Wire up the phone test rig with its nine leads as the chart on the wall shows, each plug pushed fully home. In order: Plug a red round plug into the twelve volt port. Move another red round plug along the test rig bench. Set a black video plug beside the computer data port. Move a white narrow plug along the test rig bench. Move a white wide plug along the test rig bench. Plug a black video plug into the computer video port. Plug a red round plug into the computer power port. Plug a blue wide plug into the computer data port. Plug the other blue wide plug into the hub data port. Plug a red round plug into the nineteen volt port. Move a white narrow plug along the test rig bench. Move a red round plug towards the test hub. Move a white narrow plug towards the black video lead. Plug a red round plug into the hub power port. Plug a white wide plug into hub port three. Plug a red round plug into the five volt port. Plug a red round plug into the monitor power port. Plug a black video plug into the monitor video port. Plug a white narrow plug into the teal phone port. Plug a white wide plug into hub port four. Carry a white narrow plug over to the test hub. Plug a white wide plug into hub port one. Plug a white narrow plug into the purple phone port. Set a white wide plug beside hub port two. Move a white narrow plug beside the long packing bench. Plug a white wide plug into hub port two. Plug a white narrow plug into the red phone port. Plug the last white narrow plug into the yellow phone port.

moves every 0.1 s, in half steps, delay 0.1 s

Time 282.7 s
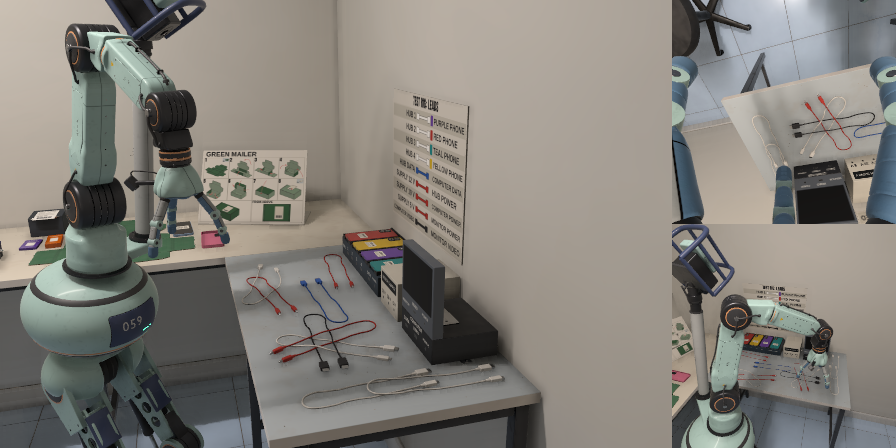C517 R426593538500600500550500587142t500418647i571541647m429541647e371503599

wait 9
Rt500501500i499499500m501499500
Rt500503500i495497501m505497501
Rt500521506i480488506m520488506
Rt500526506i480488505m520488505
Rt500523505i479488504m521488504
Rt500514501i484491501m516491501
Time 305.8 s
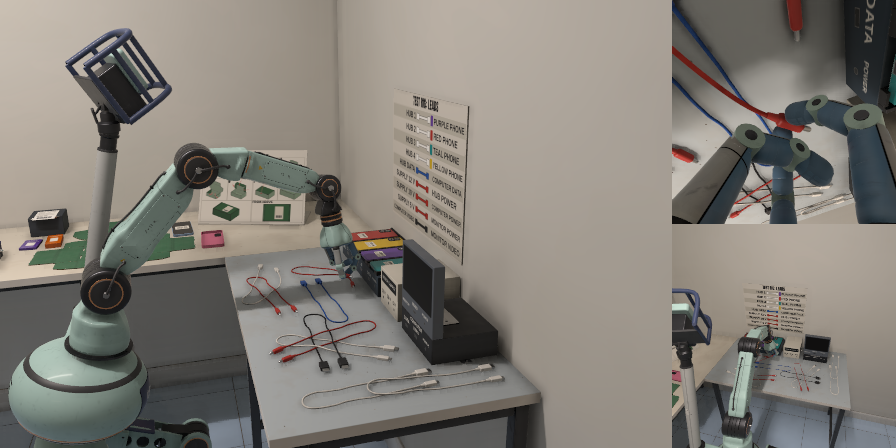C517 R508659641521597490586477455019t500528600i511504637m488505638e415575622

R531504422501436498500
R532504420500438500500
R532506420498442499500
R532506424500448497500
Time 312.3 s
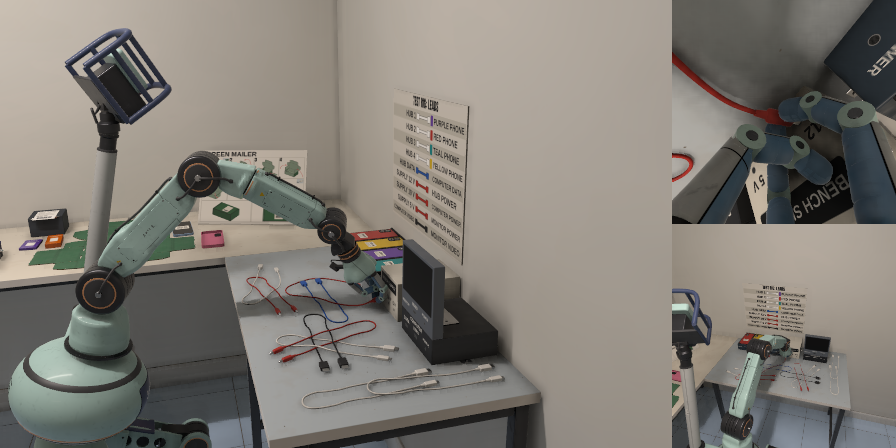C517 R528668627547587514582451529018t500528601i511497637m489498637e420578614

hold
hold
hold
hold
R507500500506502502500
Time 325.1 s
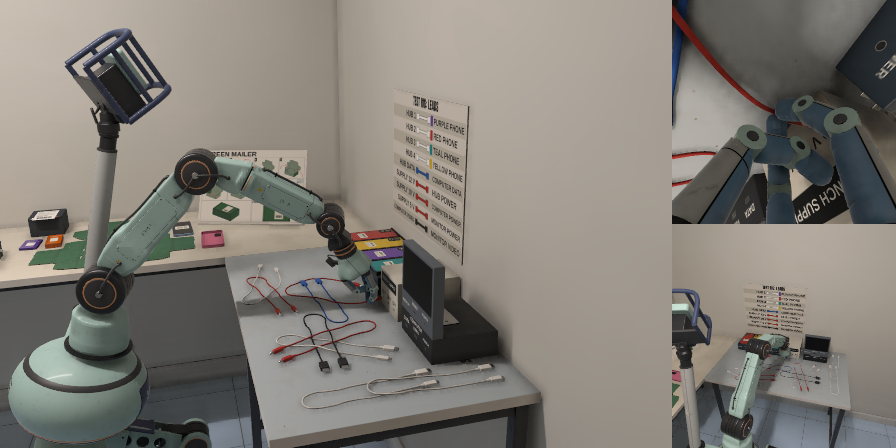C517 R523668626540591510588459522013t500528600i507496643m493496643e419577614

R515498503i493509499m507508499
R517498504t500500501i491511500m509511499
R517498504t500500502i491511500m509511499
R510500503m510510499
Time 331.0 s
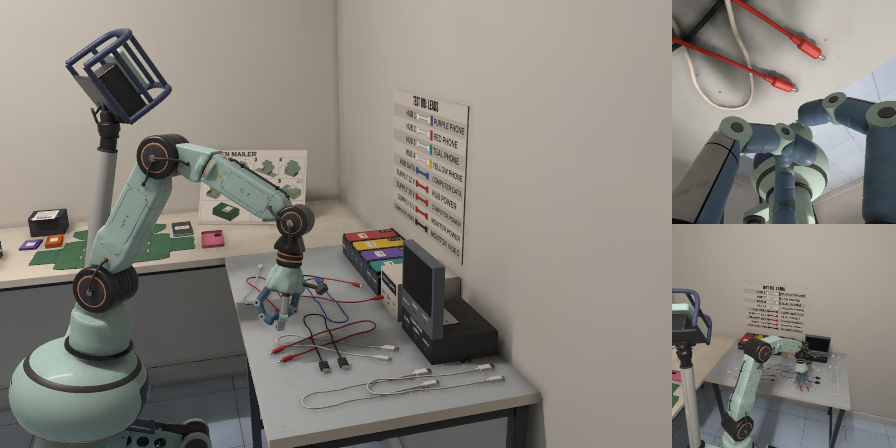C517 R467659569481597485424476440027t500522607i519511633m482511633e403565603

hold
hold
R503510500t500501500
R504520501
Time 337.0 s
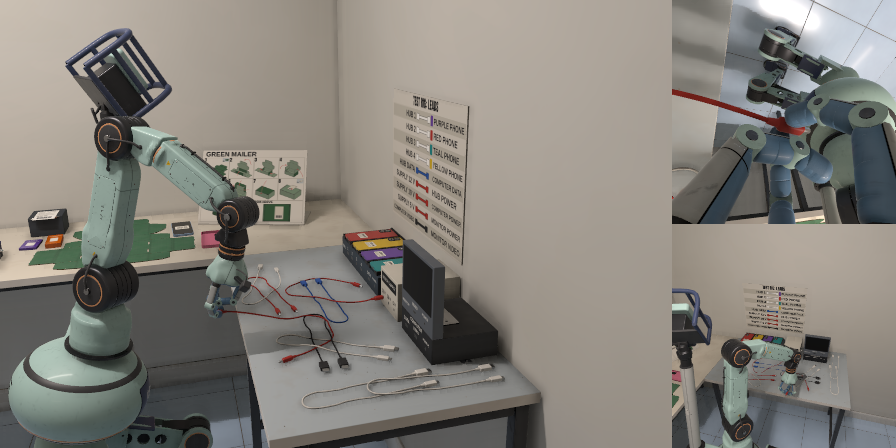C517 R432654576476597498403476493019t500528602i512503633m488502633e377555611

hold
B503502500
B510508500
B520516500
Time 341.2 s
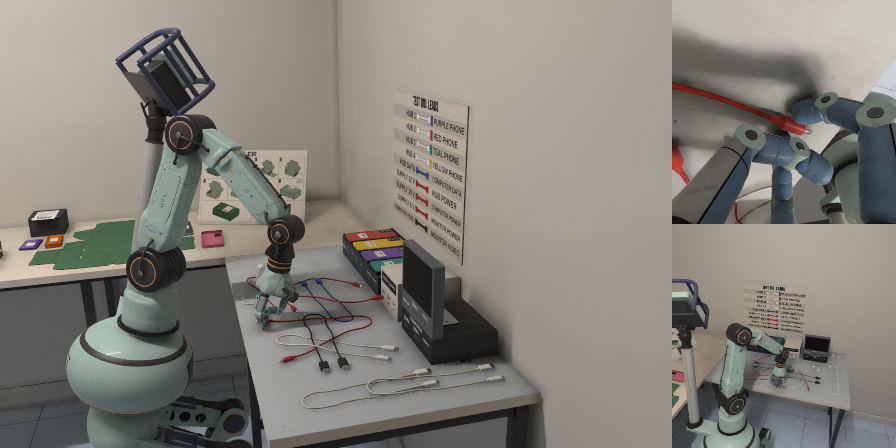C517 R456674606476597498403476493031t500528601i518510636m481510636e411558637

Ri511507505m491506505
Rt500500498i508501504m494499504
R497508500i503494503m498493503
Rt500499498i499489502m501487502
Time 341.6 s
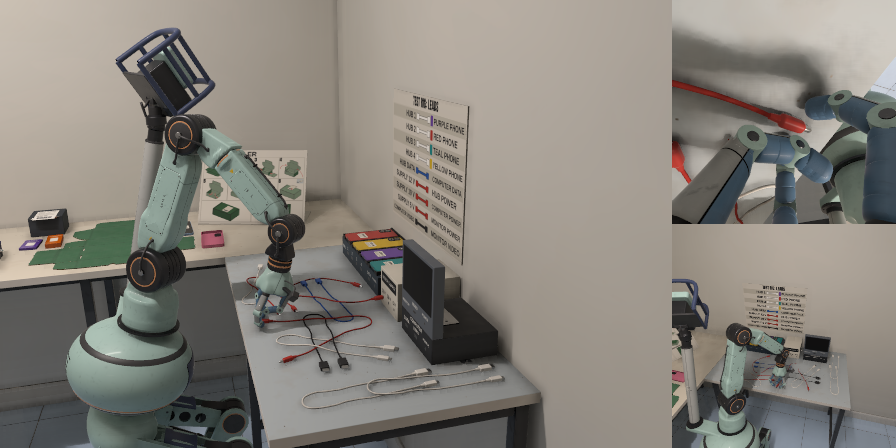C517 R455673606476597498403476493038t500528601i523514639m478514639e411558637

hold
hold
hold
hold
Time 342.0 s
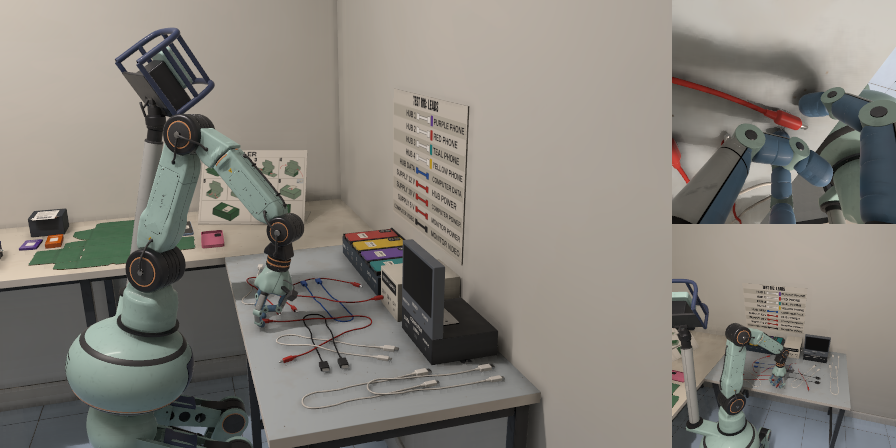C517 R455673606475597498403475493032t500527600i521509640m480507639e410558637

R502482501t500501501i500501501m499502501
R506452499500496500500t500500501i500501500m499501500
R531436488500474500500t500486513i501504497m500504497
R560440474500452500500t500462525i508507494m493508494
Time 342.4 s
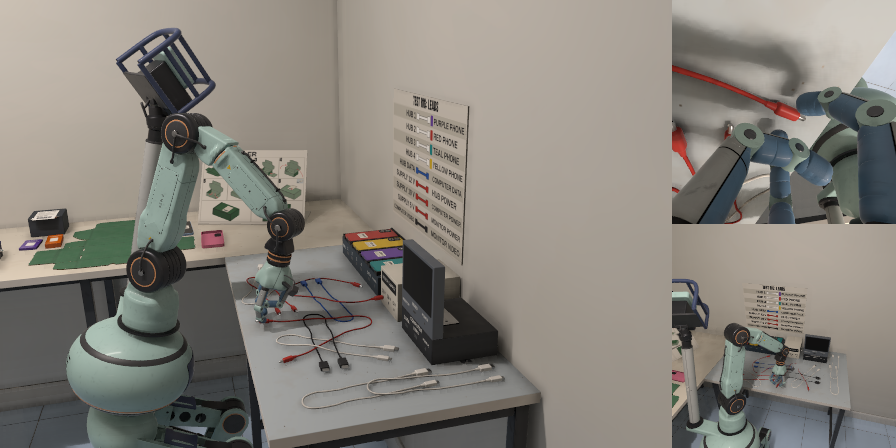C517 R456666605476597497404476489032t500527601i521509640m479507640e407557638

R582460465500438500500t500459525i507507494
R587480464500432500500t500471516i502503496m497504496
R584488464500428500500t500481508i498500498m501501498
R584490464500426500500t500488505i497499499
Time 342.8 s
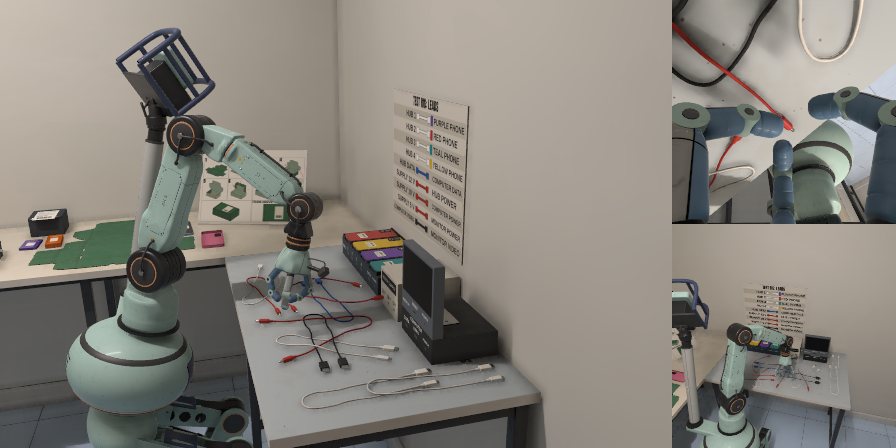C517 R474658598479597486419475446033t500485629i526515634m475514634e416560635

R583492463500426497500t500491504
R584492464500426497500t500495501
R583492463500428497500
R586492463501428498500
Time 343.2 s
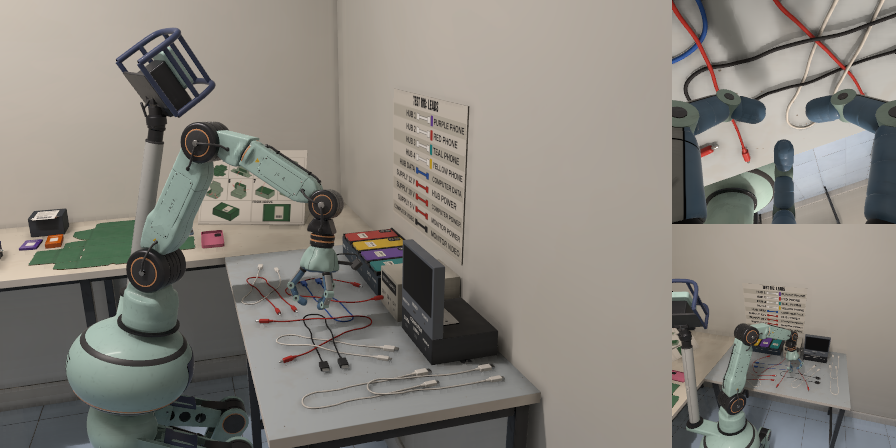C517 R492656590490597478459476412038t500474633i524514633m476514633e424564632

R587490461500432500500
R586490463498440499500
R569494468500454497500
R548496478500472497500
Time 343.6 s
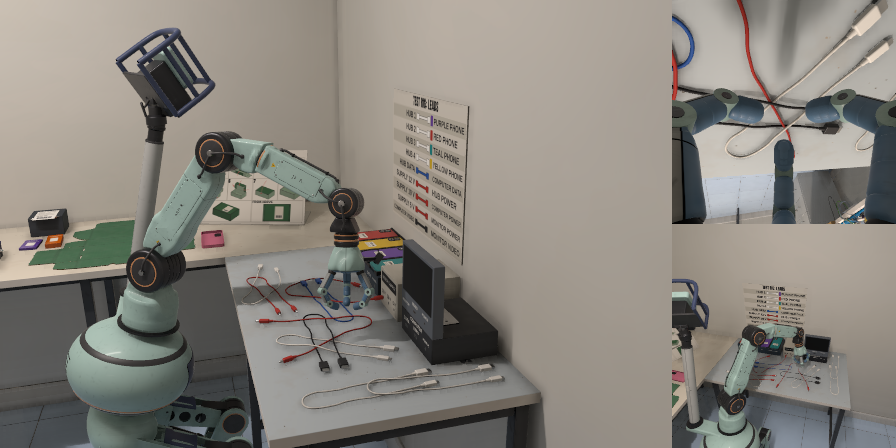C517 R511654582500597476505476403038t500473633i524514633m476514633e434570627

R525498489500486497500
hold
hold
hold
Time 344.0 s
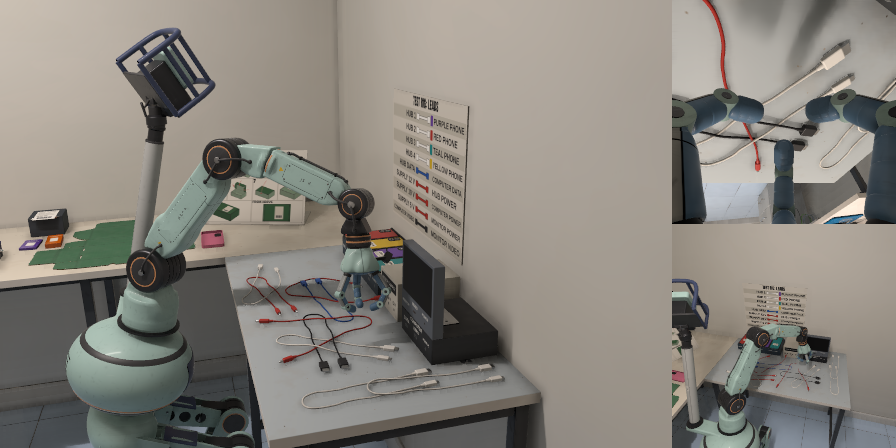C517 R515654579503597476514476404038t500473633i524514633m476514633e435571626

B498498500
B492492500
B484484500
B477477500
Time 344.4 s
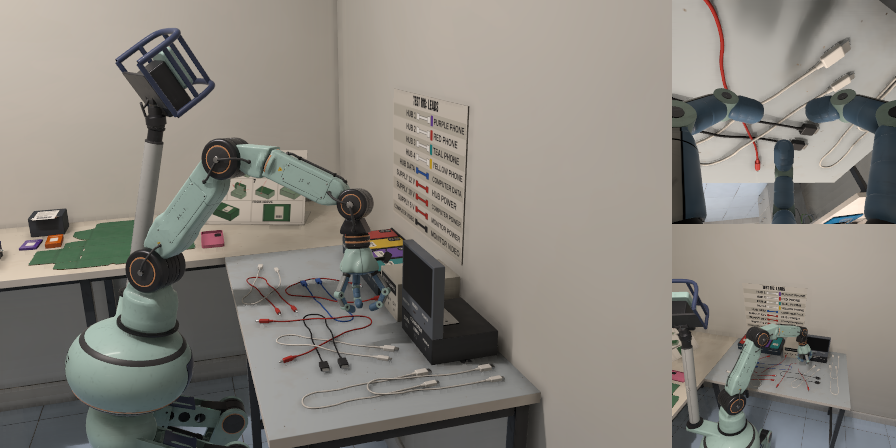C517 R514654577504597476513476404038t500473633i524514633m476514633e433571622

B472472500
B470469500
B470470500
B473473500
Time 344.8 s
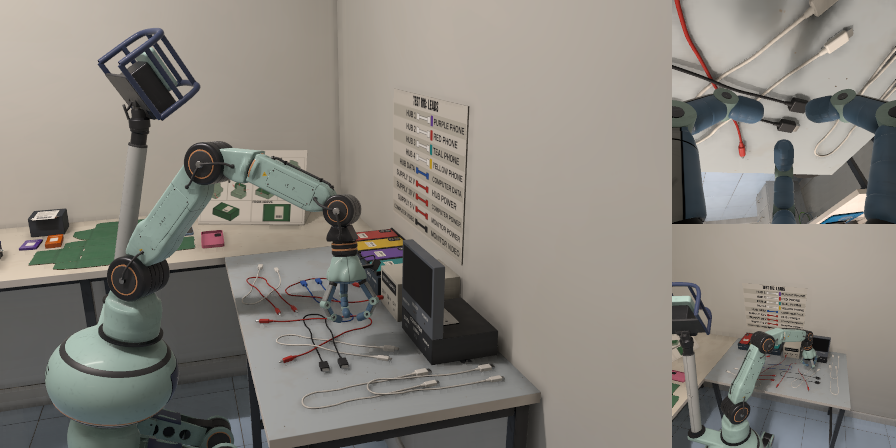C517 R505654562504597476513476404038t500473633i524514633m476514633e424571607

B479478500
B486485500
B493493500
hold
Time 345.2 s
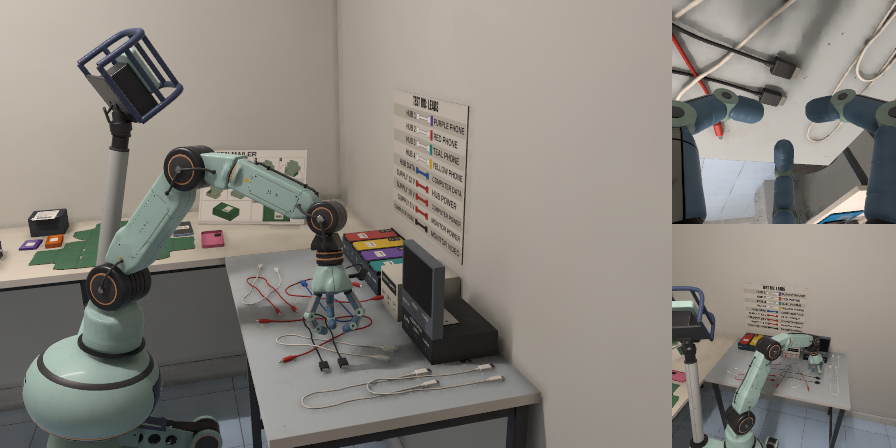C517 R499654551504597476513476404038t500473633i524514633m476514633e418571598

hold
hold
hold
hold
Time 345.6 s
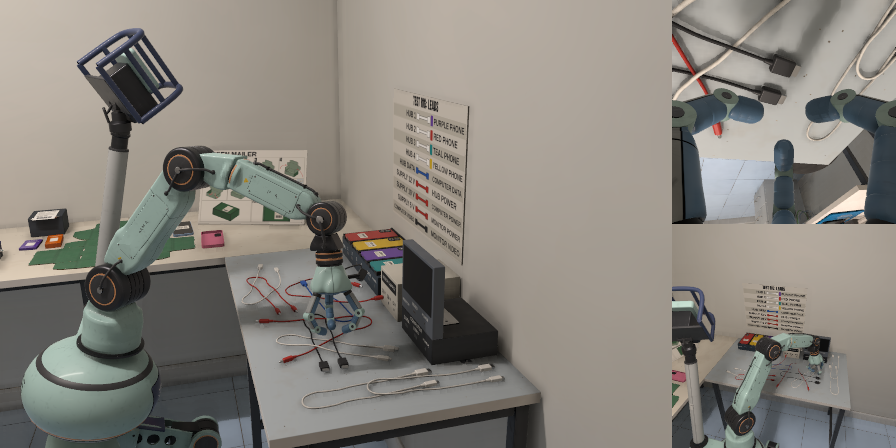C517 R499654552504597476513476404038t500473633i524514633m476514633e419571598

R507520500
R513538502
R510530503
hold
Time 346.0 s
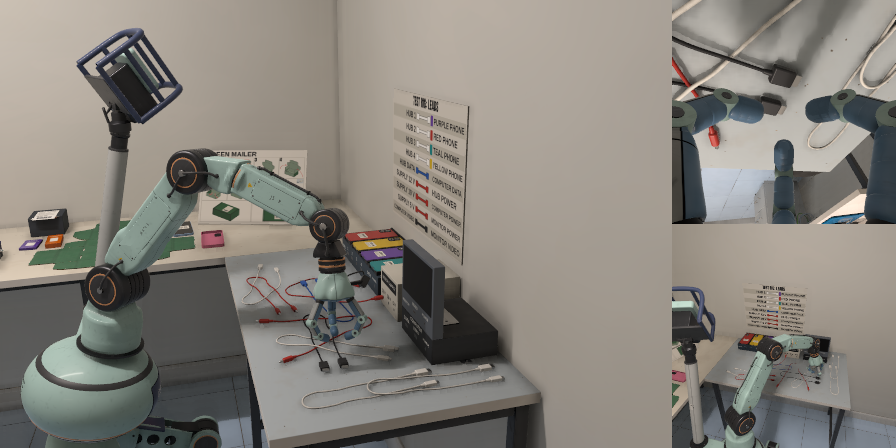C517 R500659552503597476513476404038t500473633i524514633m476514633e421573598

R500498500500500500500
hold
hold
Rt500508501
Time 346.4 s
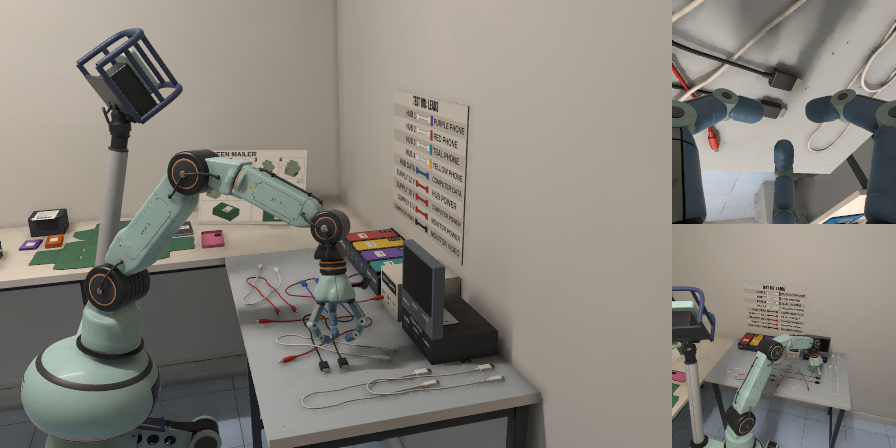C517 R501659552503597476513476404038t500473633i524514633m476514633e421573598

Rt500507507
Rt500513500
Rt500519491
Rt500519491
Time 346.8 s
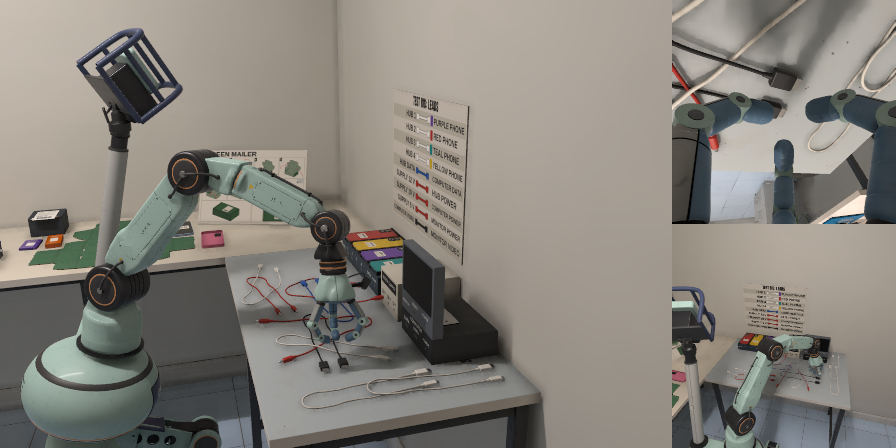C517 R501659552503597476513476404031t500485635i524514633m476514633e421573598

Rt500518489
Rt500517487
Rt500516486
Rt500514485
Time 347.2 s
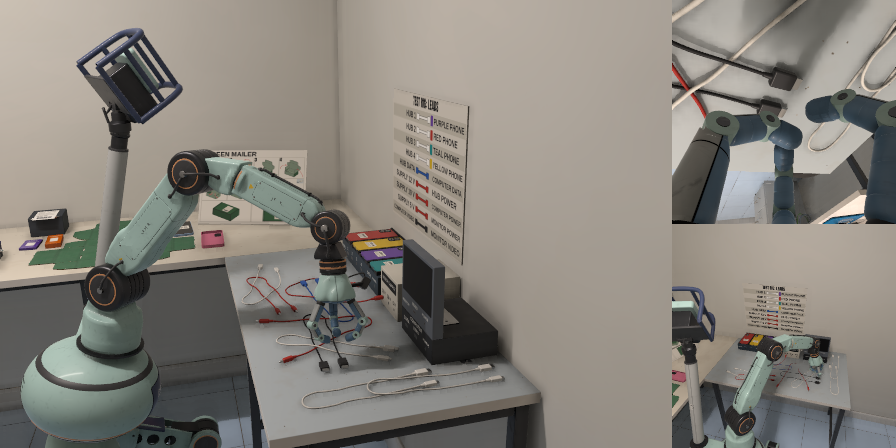C517 R500659552503597476513476404029t500512617i524514633m476514633e421573598

Rt500513485
Rt500511486
hold
R500502500t500503496
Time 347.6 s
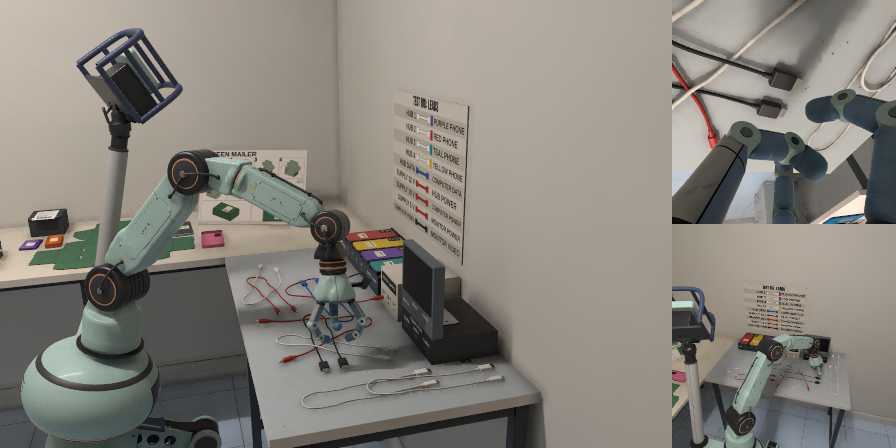C517 R500659552503597476513476404038t500526601i524514633m476514633e421573598

R502510501500494500500
R503522502500486500500t500501501
R504534505500476500500
R505544506500466500500t500501502
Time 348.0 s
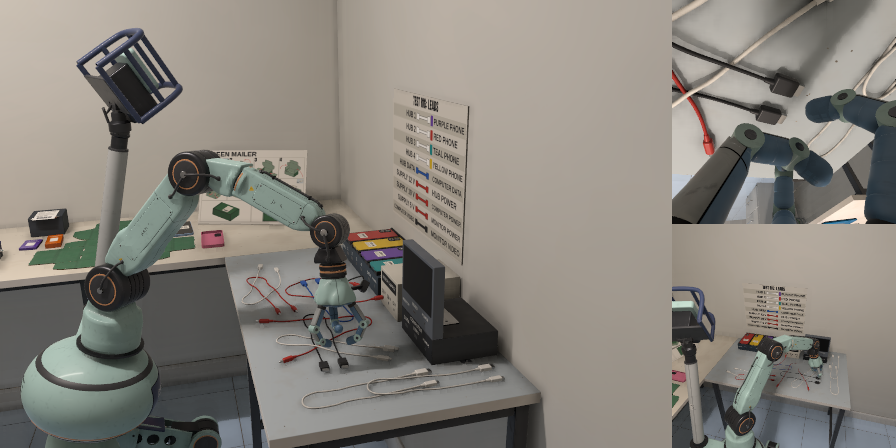C517 R501663553506597477523476406039t500528600i524514633m476514633e422574597

R504548505500466500500t500501502
R503546502500472500500t500500502
R502536501500484500500
R500526500500494500500
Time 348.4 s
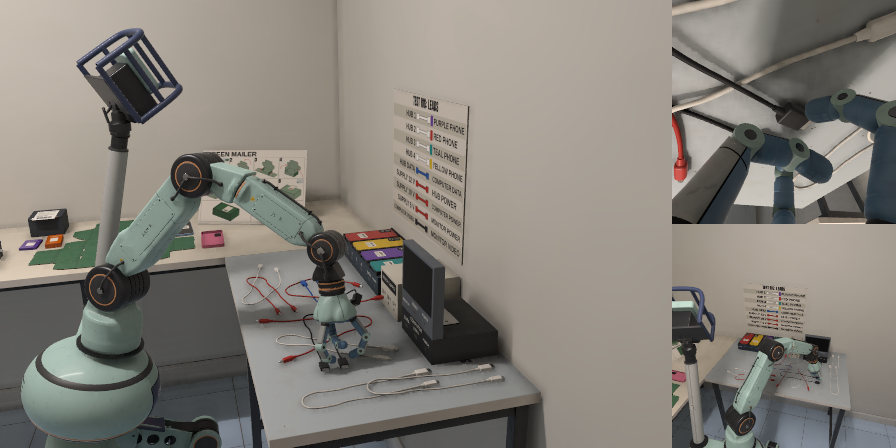C517 R502673553510597478542476412040t500528602i524514633m476514633e423575597

R500516500
R499512502m500499500
Rm499499501
R498510499
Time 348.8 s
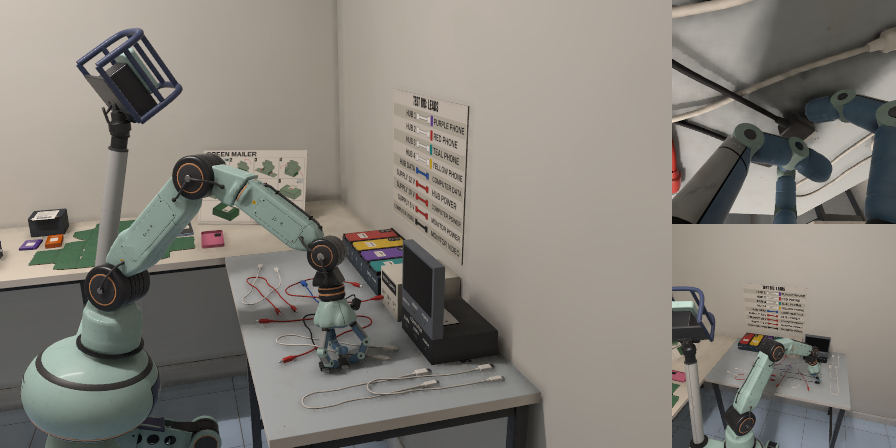C517 R502674553510597478543475413038t500528603i524514633m479515631e424576597

R498508499
hold
hold
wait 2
Rm497499501
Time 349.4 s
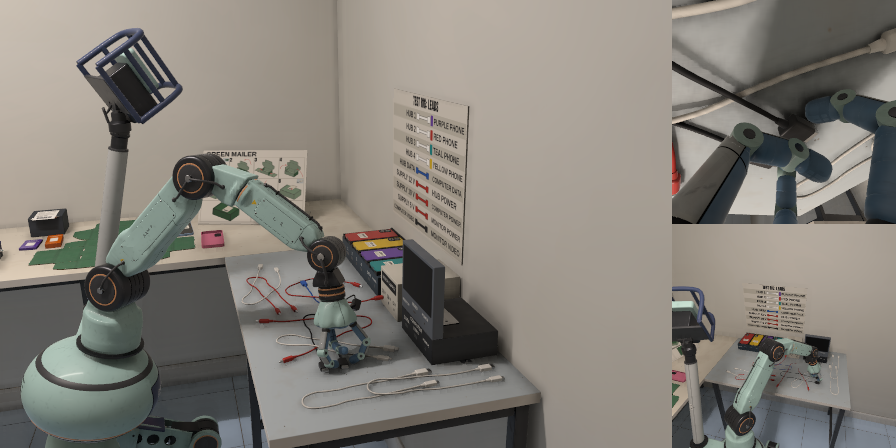C517 R502675553510597478543475413038t500528603i524514633m480515631e424576597

hold
R498504499
R497500500
R497498500
Rm498499501
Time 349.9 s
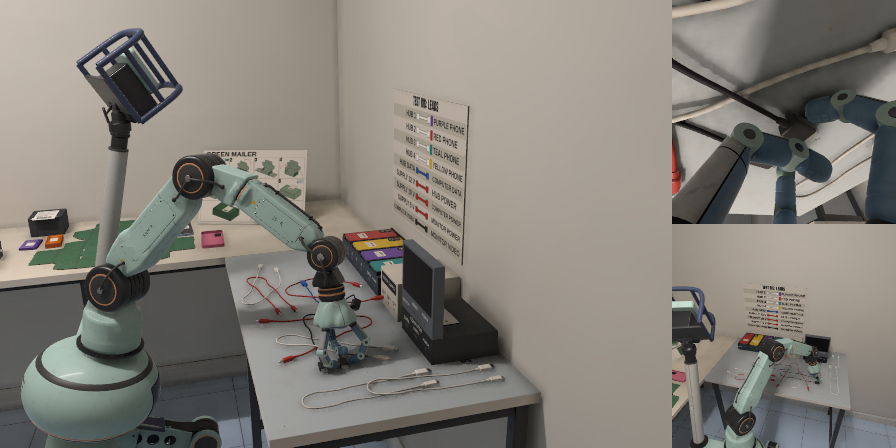C517 R502674554510597478543476413039t500528603i524514633m478514632e424576597

R500498500
hold
hold
hold
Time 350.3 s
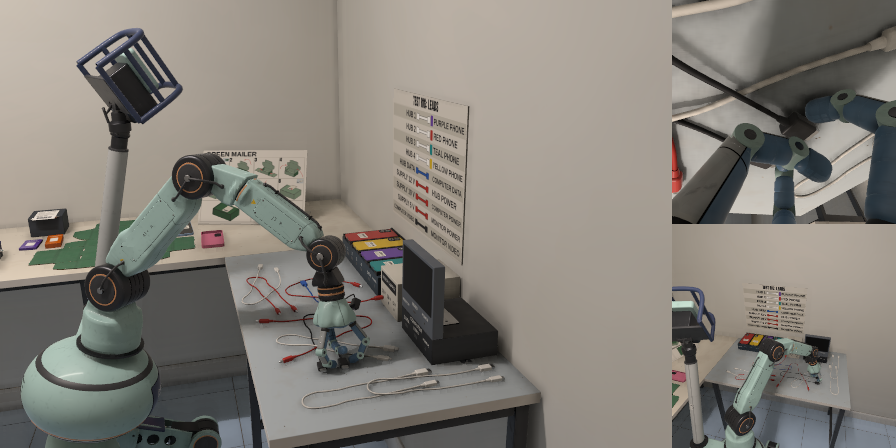C517 R502674554510597478542476413039t500528603i524514633m477514632e424575597

Ri494496503m506496503
hold
Ri493496501m506496502
Ri493496501m507496501
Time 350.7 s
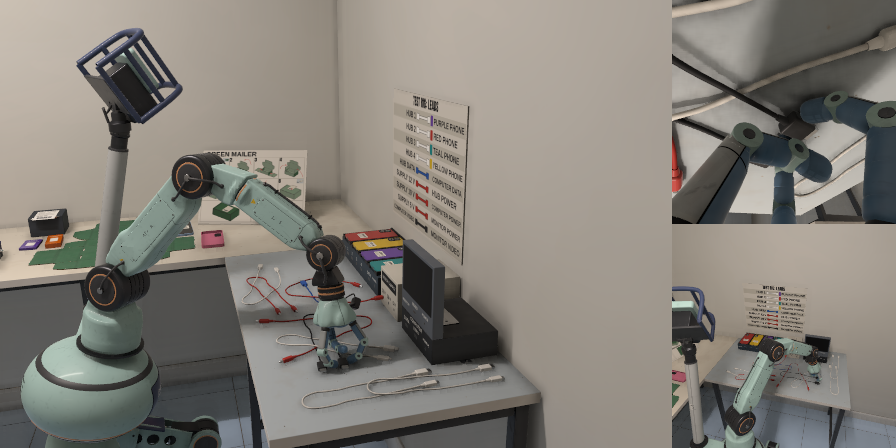C517 R502674554510597478542476413031t500528603i518511635m482510635e424575597

Ri493496501m508495500
Ri493495500m508495499
Ri491495498m509495498
Rm509496497
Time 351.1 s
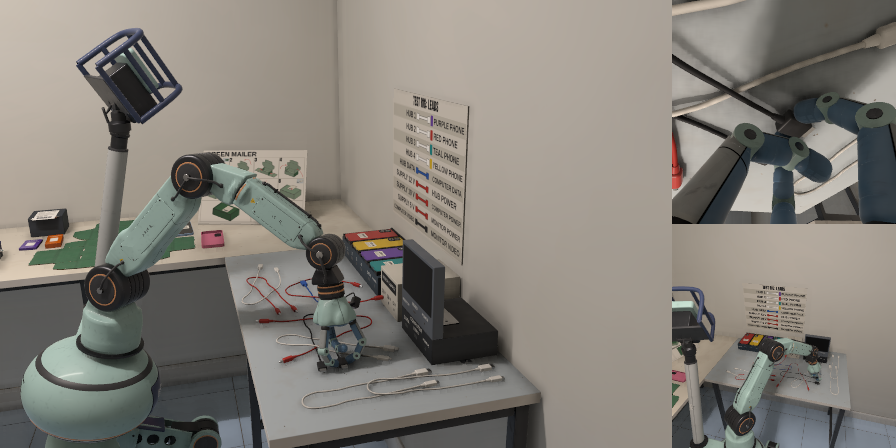C517 R502673553511597478542475413027t500528603i516507637m484508637e423575597

Ri492498498
hold
Rt500500498
Rm509496496
R499506502
R500490500i492499497
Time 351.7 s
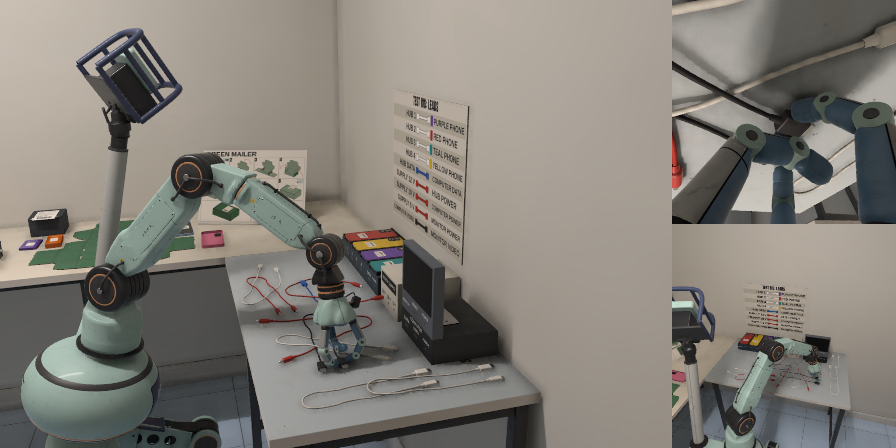C517 R502673553511597478542475413026t500528601i516507637m484508638e423575597

R502470501500498500500t500500501
R505444503500492500500t500500502
R509432511500482500500i492500498
R523444529500472500500
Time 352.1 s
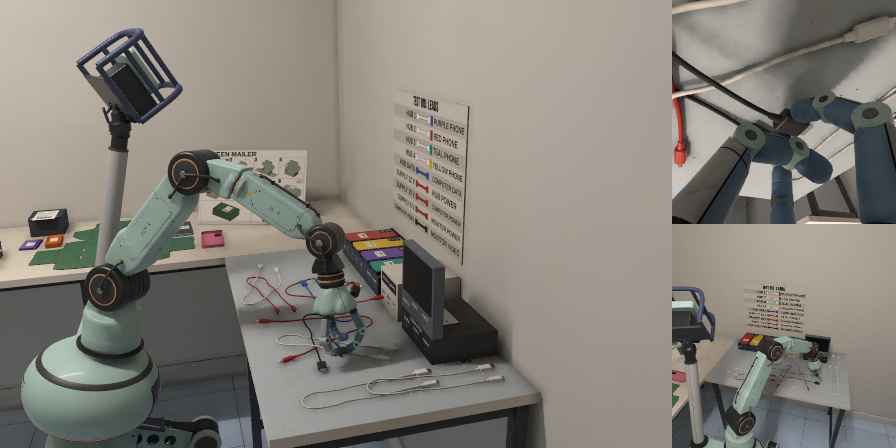C517 R503663555512597479548476416026t500528603i516506638m484506638e420572598

R536462546500466500500t500500497i492500497
R544478556500460500500
R545490557500458500500
R547496558500456500500
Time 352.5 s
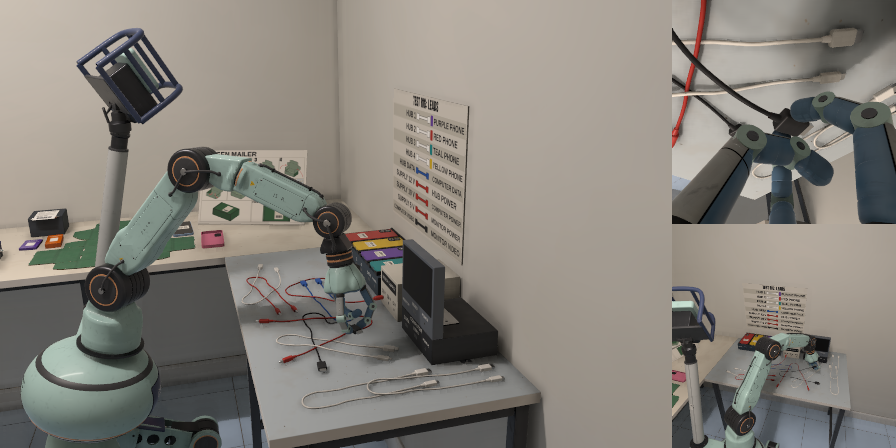C517 R512657566517597483570475433026t500528600i515506638m484506638e421573601

R547500558502454501500
R547504558503456500500
R546510555501458498500
R536526546501462498500
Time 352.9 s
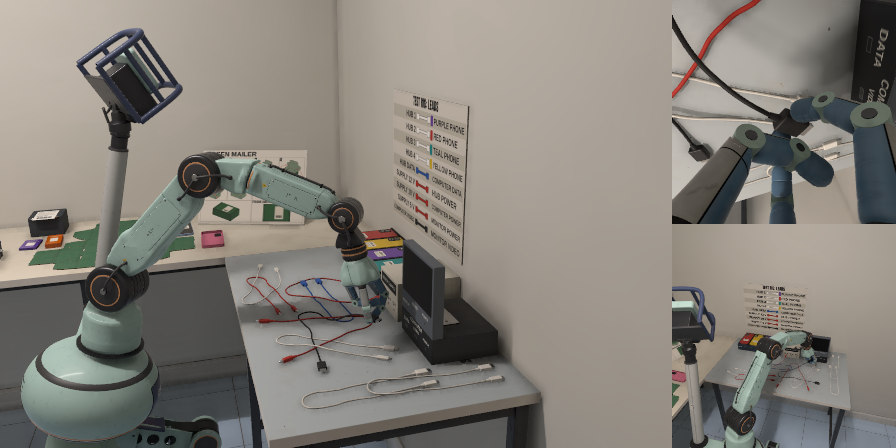C517 R521657577521597489586476456026t500528600i515506638m484506638e425576602

R526544533501468498500
R514542515501478498500
R504534505500486500500
R500518500
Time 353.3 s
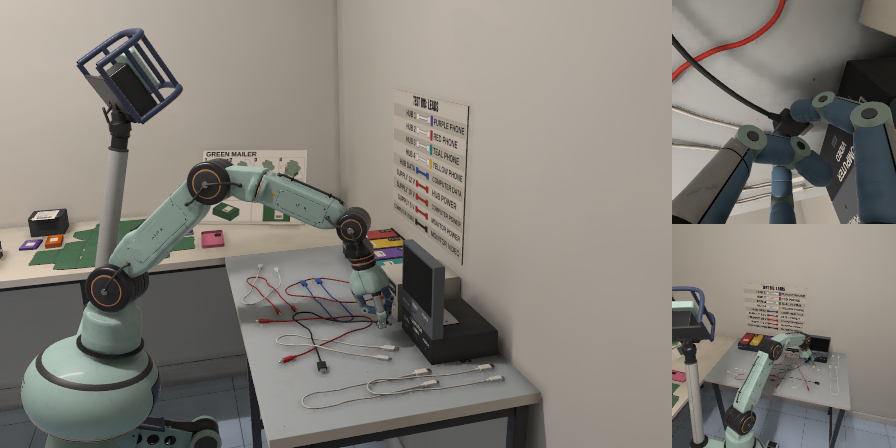C517 R526666583523597494594476476026t500528600i515506638m484506638e430581603

R498506499501498498500
R498500499
R500500500500500500500
R500500500
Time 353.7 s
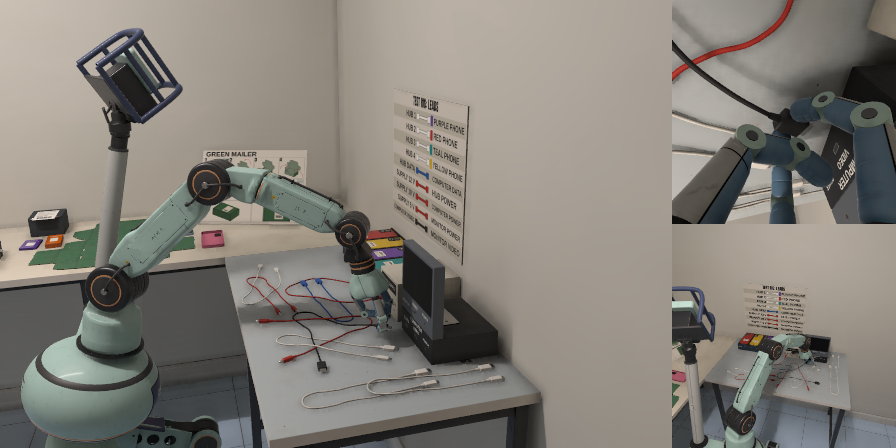C517 R526667583524597494594476477026t500528600i515506638m484506638e430581603

hold
R500508500
R500516500
R500528500
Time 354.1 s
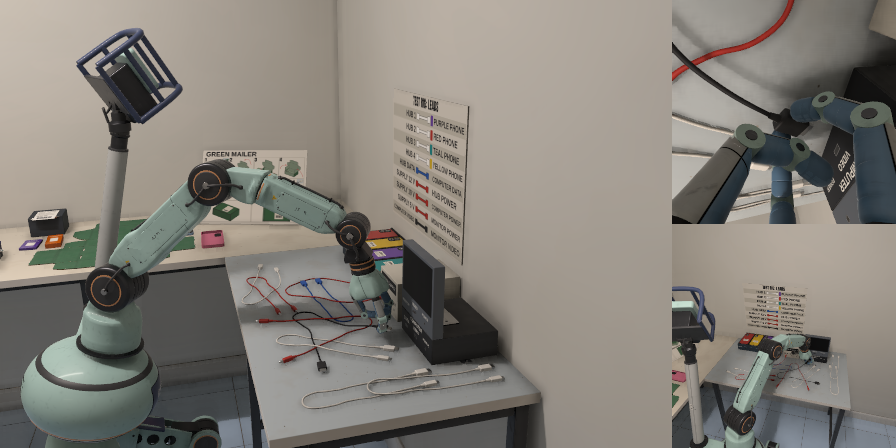C517 R526669583523597494594476477025t500528600i515506638m484506638e430581603

R499534502
R499528502
R500518500
R500516500
